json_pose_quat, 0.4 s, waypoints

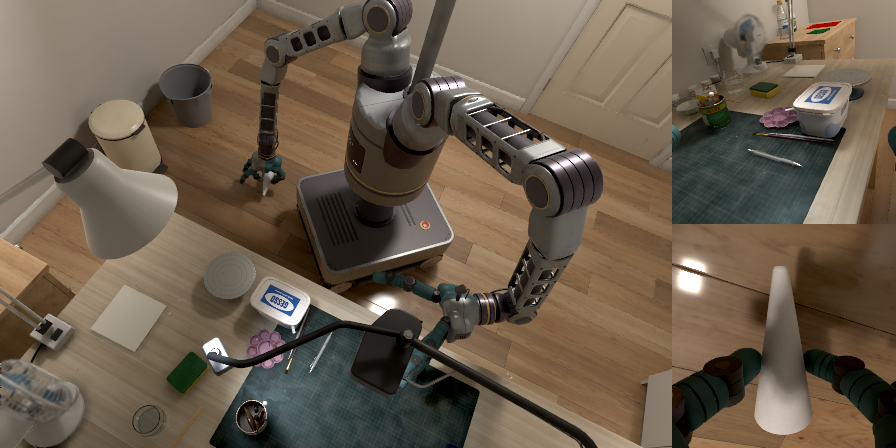R 421 -427 93, 4 -8 -100, 90 -43 7, 38, tips 0 -36 231, 37 124 232, 0 30 234, -37 125 232. L 324 659 908, 96 -25 -10, -27 -95 -17, 202, tips 0 119 232, 37 -164 206, 0 -117 234, -37 -164 206. Camera 659 937 2017, -23 -45 -86, -94 32 8
{"right": {"position": [0.421, -0.427, 0.093], "rotation": [0.043, 0.847, 0.530, -0.005], "gripper": 0.038, "thumb": [0.000, -0.036, 0.231], "index": [0.037, 0.124, 0.232], "middle": [0.000, 0.030, 0.234], "ring": [-0.037, 0.125, 0.232]}, "left": {"position": [0.324, 0.659, 0.908], "rotation": [0.029, 0.725, -0.156, 0.670], "gripper": 0.202, "thumb": [0.000, 0.119, 0.232], "index": [0.037, -0.164, 0.206], "middle": [0.000, -0.117, 0.234], "ring": [-0.037, -0.164, 0.206]}}

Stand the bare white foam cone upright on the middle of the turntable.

{"right": {"position": [0.434, -0.412, 0.148], "rotation": [0.014, 0.845, 0.534, 0.028], "gripper": 0.023, "thumb": [0.000, -0.029, 0.229], "middle": [0.000, 0.022, 0.232], "ring": [-0.037, 0.124, 0.232]}, "left": {"rotation": [0.029, 0.725, -0.157, 0.670], "thumb": [0.000, 0.120, 0.232]}}
